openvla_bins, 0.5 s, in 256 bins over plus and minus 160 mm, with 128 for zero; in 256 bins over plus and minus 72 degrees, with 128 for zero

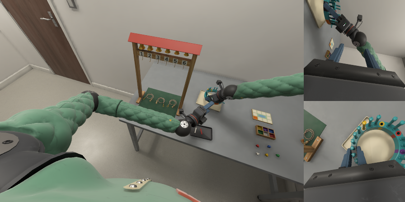R 412 -18 958, -25 16 96, 90 -33 29, 17. L 320 36 732, 80 -47 36, 0 -62 -79, 62. Head 17 51. Camera 819, 0 -62 -78

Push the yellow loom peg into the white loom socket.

116 128 154 128 141 145 0 127 128 128 128 128 128 144 128 128
